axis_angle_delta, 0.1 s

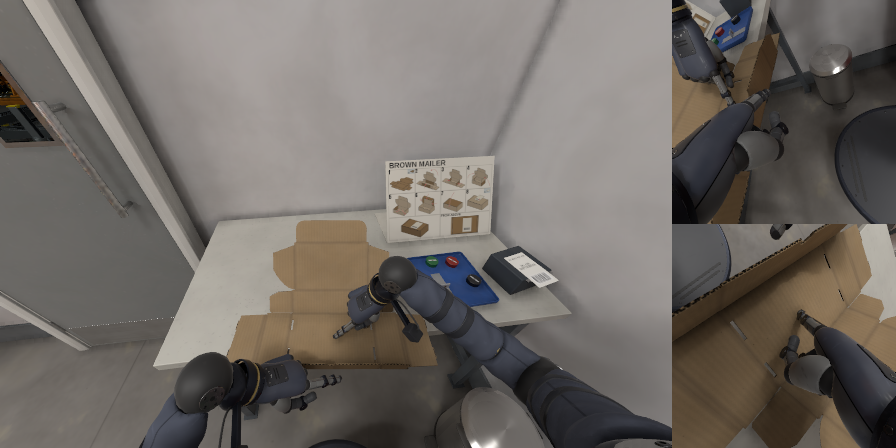R 420 -146 806, 25 -36 -90, -4 92 -38, 0, tips 31 83 87, 31 146 94, 6 40 64, -10 38 58, -21 38 55. L 260 56 806, -14 -1 -99, -37 93 5, 0, tips 31 -83 87, 27 -144 97, 6 -40 64, -10 -38 59, -22 -37 54. Base. Camera 132 -12 1381, 76 -11 -64, -14 -99 0

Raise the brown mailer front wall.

right position: 1.0 0.6 -0.9; rotation: -0.99 0.00 0.16 3.1; thumb: 0.0 0.0 0.0; index: 0.2 0.0 0.0; middle: 0.0 0.0 0.0; ring: 0.0 0.0 0.0; little: 0.1 0.0 0.0
left position: 0.1 0.0 -0.1; rotation: -0.11 0.98 -0.14 0.2; thumb: 0.0 0.0 0.0; index: -0.1 0.0 -0.1; middle: 0.0 0.0 0.1; little: 0.2 0.0 -0.1
base: 0.0 0.0 0.0
